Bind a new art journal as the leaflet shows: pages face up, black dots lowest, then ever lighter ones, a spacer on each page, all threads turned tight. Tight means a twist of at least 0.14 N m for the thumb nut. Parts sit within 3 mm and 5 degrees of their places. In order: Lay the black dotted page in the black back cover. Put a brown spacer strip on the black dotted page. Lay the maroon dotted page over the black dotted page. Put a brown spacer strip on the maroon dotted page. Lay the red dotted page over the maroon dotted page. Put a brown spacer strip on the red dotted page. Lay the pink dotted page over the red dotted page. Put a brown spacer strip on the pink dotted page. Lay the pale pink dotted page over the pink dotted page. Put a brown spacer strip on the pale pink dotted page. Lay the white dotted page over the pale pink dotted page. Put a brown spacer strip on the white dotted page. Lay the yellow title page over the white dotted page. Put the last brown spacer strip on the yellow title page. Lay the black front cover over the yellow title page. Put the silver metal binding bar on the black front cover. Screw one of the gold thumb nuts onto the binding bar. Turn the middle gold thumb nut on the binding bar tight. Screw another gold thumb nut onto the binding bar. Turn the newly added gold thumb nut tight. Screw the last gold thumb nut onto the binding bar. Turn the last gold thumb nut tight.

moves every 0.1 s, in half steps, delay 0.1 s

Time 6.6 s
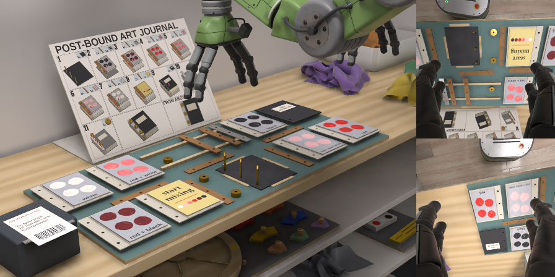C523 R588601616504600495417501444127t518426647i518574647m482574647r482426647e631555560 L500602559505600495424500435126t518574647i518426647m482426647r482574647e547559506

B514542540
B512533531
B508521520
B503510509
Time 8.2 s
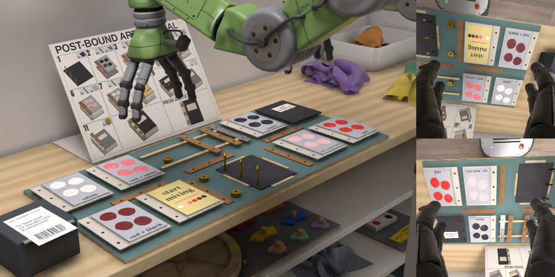C523 R553601606505600495426501433127t518426647i518574647m482574647r482426647e603555556 L474601537505600495433500425126t518574647i518426647m482426647r482574647e526559491

R498532499e499532502 L498532499e499532502
R500548497e500546500 L500548497e500546500
R503554497e501550498 L501554498e501552498
R503552497e500550500 L504552498e500552500
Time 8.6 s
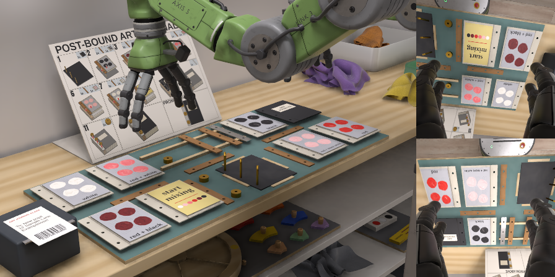C523 R552607606505600495426501433127t518426647i518574647m482574647r482426647e603561556 L473608537506600495433500425126t518574647i518426647m482426647r482574647e526565492

R503548500e500550500 L504546498e500548500
R503540500e499546502 L503540497e499544502
R501528498e499534502 L501528498e499534502
Re499516502 Le497516503
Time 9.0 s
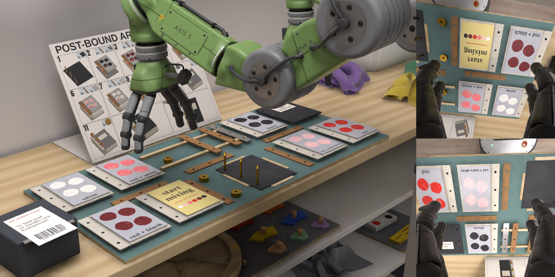C523 R553617606505600495426501433127t518426647i518574647m482574647r482426647e603571556 L474618537506600495433500425126t518574647i518426647m482426647r482574647e526575491

hold
hold
hold
hold
R494502513t500504500i500496500m500496500r500504500 L493504489500502500500t500496500i500504500m500504500r500496500
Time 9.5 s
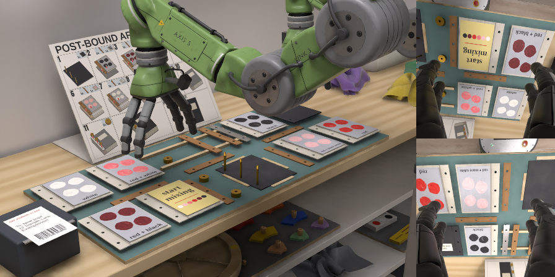C523 R553619606505600495426501433127t518426647i518574647m482574647r482426647e603573556 L473619537505600495433500425126t518574647i518426647m482426647r482574647e526577491

R482504530t500509500i500491500m500491500r500509500 L485512474500504500500t500490500i500510500m500510500r500490500e502504491
R463512558502500501500t500512500i500488500m500488500r500512500 L468528451503506503500t500488500i500512500m500512500r500488500e506506484
R450522583503500503500t500510500i500489500m500489500r500511500 L454544431503510505500t500490500i500511500m500511500r500489500
R444534597505500504500t500507500i500489500m500489500r500511500 L447558420503512505500t500493500i500511500m500511500r500489500
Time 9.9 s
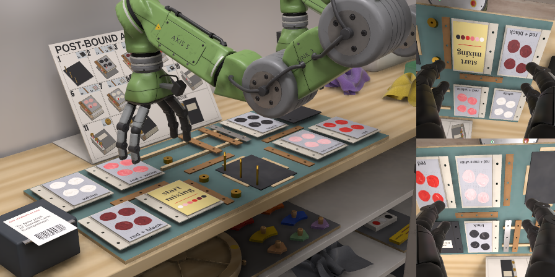C523 R549620612505600495426500433115t518435647i518565647m482565647r482435647e598573561 L470622532505600496431501427114t518565647i518435647m482435647r482565647e527578490

R440540598t500506500i500489500m500489500r500511500 L449564422503510505500t500495500i500511500m500511500r500489500
R440552598506500505500t500505500i500489500m500489500r500511500 L461554438505508507500t500495500i500511500m500511500r500489500
R443556594506500508500t500506500i500491500m500491500r500509500 L476536461505506507500t500494500i500509500m500509500r500491500
R457548571506500508500t500507500i500496500m500496500r500504500 L490518481t500493500i500504500m500504500r500496500
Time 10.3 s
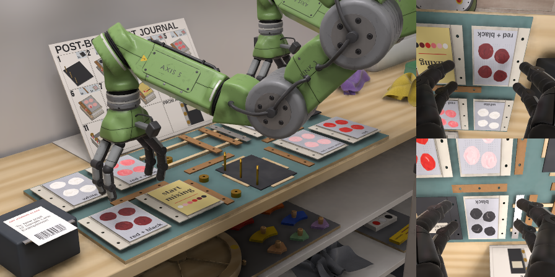C523 R536629632504600497426501433093t518444647i518552647m482552647r482448647e585574577 L460634518502600499426501432092t518557647i518448647m482448647r482552647e527585486

R474532546508500507500t500508500i500497500m500497500r500503500 Lt500492500i500503500m500503500r500497500
R490516521t500499500i500496500m500496500r500504500 Lt500501500i500504500m500504500r500496500
Rt500504500i500486499m500486499r500514499 L504498498t500496500i500514499m500514499r500486499
Rt500501500i500499500m500499500r500501500 Lt500498500i500501500m500501500r500499500
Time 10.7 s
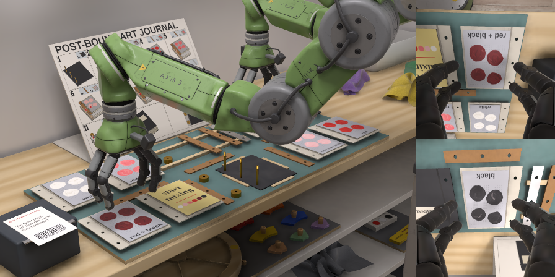C523 R529637643501600499426500433080t518451647i518547647m482547647r482453647e579573585 L458637516500600500425500433080t518549647i518453647m482453647r482547647e528586485

Rt500506500i500497500m500497500r500503500 Lt500494500i500503500m500503500r500497500
Rt500502500i500507500m500507500r500493500 Lt500498500i500493500m500493500r500507500
hold
R500500500 Li500496500m500496500r500504500
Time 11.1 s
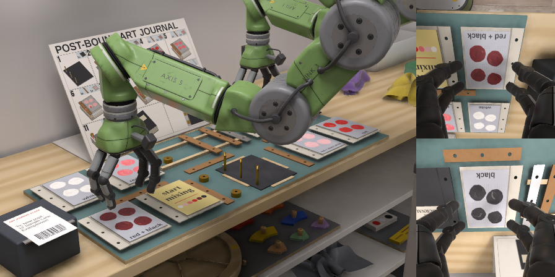C523 R529636643500600500426500433072t518454647i518542647m482542647r482458647e580574584 L458637515500600500425500433072t518546647i518458647m482458647r482542647e528586485

R500500500 L500500500
hold
hold
hold
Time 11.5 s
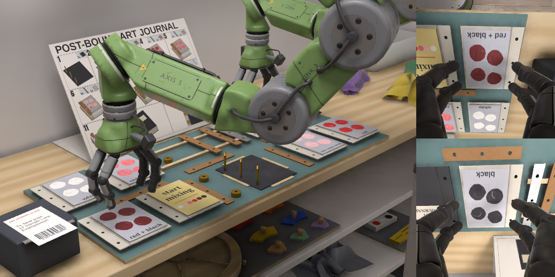C523 R529637643500600500426500433076t518454647i518546647m482546647r482454647e580574585 L458637516500600500425500433076t518546647i518454647m482454647r482546647e528586485

R501514498
R501530498
R501542498499500502500
R501546498
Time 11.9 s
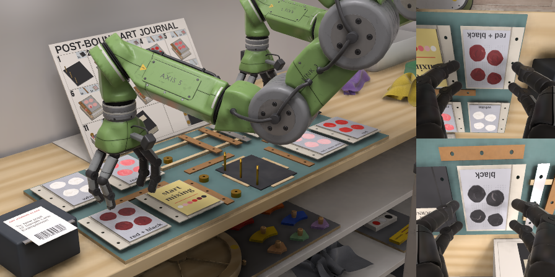C523 R529641643500600500426500433076t518454647i518546647m482546647r482454647e579574585 L458637516500600500425500433076t518546647i518454647m482454647r482546647e528586485

R501540498
R501532498
R501518498
R501510498
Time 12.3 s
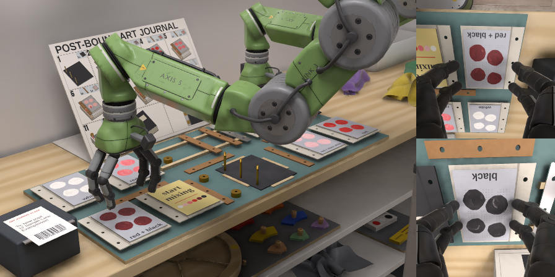C523 R529649644500600499426500433076t518454647i518546647m482546647r482454647e579576585 L458637516500600500425500433076t518546647i518454647m482454647r482546647e528586485

hold
hold
R504504498t500500499
hold
Rt500502500i500497500m500497500r500503500
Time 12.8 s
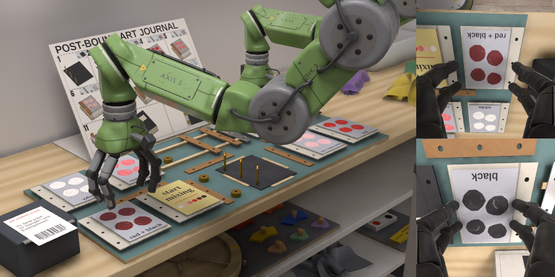C523 R529649644500600500426500433077t518454646i518546647m482546647r482454647e579576585 L458637516500600500425500433076t518546647i518454647m482454647r482546647e528586485

Rt500508500i500491500m500491500r500508500
Rt500512500i500488500m500488500r500512500
Rt500512500i500488500m500488500r500512500
Rt500503500i500492500m500492500r500509500
Rt500510499i500482498m500481498r500518498
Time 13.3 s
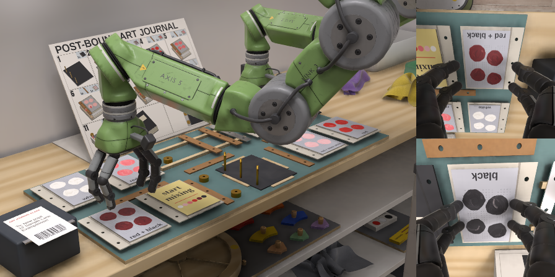C523 R529649644499600500426500433067t518460647i518543647m482543647r482457647e579576585 L458637516500600500425500433076t518546647i518454647m482454647r482546647e528586485

R503506497t500516497i500473495m500473495r500527495
hold
R503504497
R503498497
R503488497
R503474497
R503460497
R503458484e503492490
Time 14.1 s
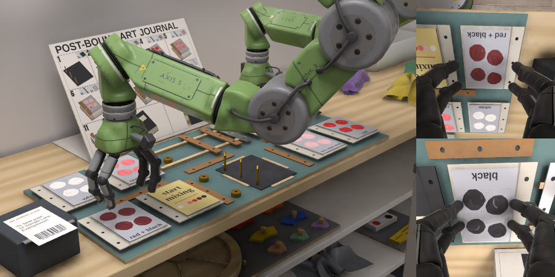C523 R529647643500600500426500433067t518460647i518543647m482543647r482457647e579576585 L458637516500600500425500433076t518546647i518454647m482454647r482546647e528586485

R502462464
R502464433
R503468405
R503470389
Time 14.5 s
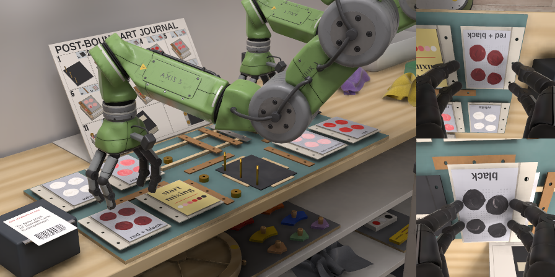C523 R529639636499600500426500433067t518460647i518543647m482543647r482457647e582577579 L458637516500600500425500433076t518546647i518454647m482454647r482546647e528586485

R501476385
R503484386
R501492388
R501500388
